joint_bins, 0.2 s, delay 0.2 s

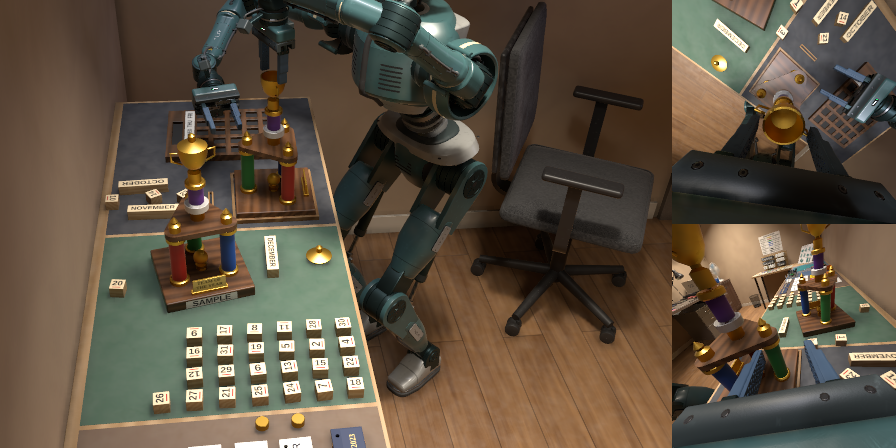R joints 66 77 -86 113 -18 33 -94, 436 -178 172, 31 91 -27, 95 -32 -1, 54. L joints 129 3 -98 82 -50 91 71, 376 -62 349, 0 0 -100, -10 -100 0, 67. Torso joints 330. Base. Camera 1368 1315 1202, -53 -60 -60, -77 63 4

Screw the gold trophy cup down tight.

128 128 128 128 128 128 128 126 140 125 114 129 141 118 204 154 128 128 128 128
